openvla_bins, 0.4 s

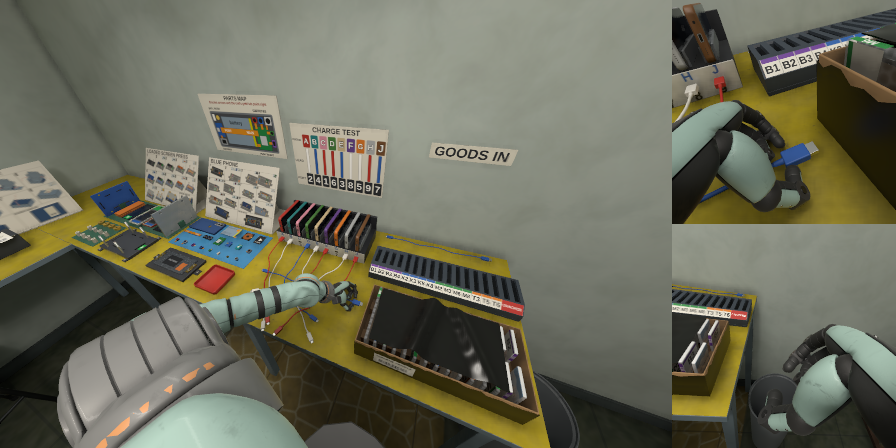R 472 353 246, -37 41 83, 71 -45 54, 14, tips 14 21 91, 14 58 92, 6 37 62. L 62 260 741, 56 77 31, -38 57 -73, 13, tips 14 -21 90, 14 -58 91, 6 -37 63. Base. Head 43 35. Camera 1461, -4 -79 -61

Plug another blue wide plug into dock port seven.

128 128 128 128 128 128 43 128 128 128 128 128 128 128 128 128 128 130 129 128 128 128 32 128 125 129 128 131 129 128 128 128 128 128 128 128 128
